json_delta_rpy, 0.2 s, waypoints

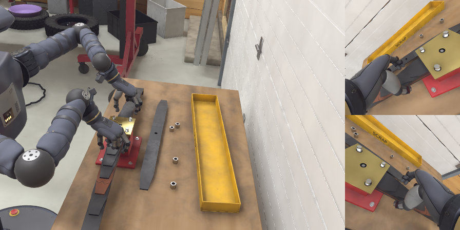R 488 -18 117, 1 4 -100, 100 2 1, 61, tips 15 9 124, 24 84 125, 6 85 125, -10 40 66, -22 39 60. L 485 239 118, 2 -4 -100, -100 -2 -2, 62, tips 15 -8 124, 24 -85 126, 6 -85 126, -10 -40 66, -21 -39 59. Base. Camera 731 -984 892, -4 85 -53, 99 10 8

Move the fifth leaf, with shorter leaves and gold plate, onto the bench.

{"right": {"position": {"x": -0.2, "y": 0.0, "z": -4.5}, "rotation": {"roll": 0.1, "pitch": 0.0, "yaw": 0.0}, "grip": 0.64, "thumb": {"thumb_x": 0.1, "thumb_y": -0.1, "thumb_z": 0.0}, "index": {"index_x": 0.0, "index_y": 0.2, "index_z": 0.0}, "middle": {"middle_x": 0.0, "middle_y": 0.2, "middle_z": 0.0}, "ring": {"ring_x": -0.3, "ring_y": 0.0, "ring_z": 0.5}, "little": {"little_x": 0.2, "little_y": 0.1, "little_z": 0.0}}, "left": {"position": {"x": 0.1, "y": 0.1, "z": -6.2}, "rotation": {"roll": -0.1, "pitch": 0.1, "yaw": 0.0}, "thumb": {"thumb_x": 0.1, "thumb_y": -0.1, "thumb_z": 0.0}, "index": {"index_x": 0.0, "index_y": -0.2, "index_z": 0.0}, "middle": {"middle_x": 0.0, "middle_y": -0.1, "middle_z": 0.0}, "ring": {"ring_x": 0.0, "ring_y": 0.1, "ring_z": 0.0}, "little": {"little_x": 0.2, "little_y": 0.0, "little_z": 0.0}}}
